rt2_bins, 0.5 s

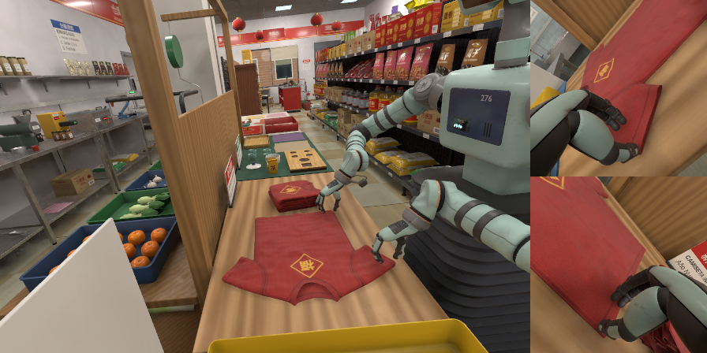R 442 -145 847, 0 0 -100, 100 0 0, 29, tips 13 18 105, 18 60 106, 3 60 106. L 360 133 848, 0 0 -100, -100 1 0, 29, tips 13 -18 105, 18 -60 106, 4 -61 105. Base. Camera 664 670 1333, 0 -93 -37, -99 4 -10

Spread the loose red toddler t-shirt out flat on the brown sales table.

0 128 128 127 128 128 128 163 128 128 128 128 128 128 128 128 128 128 128 124 128 128 128 163 128 128 128 128 128 128 128 128 128 128 128 128
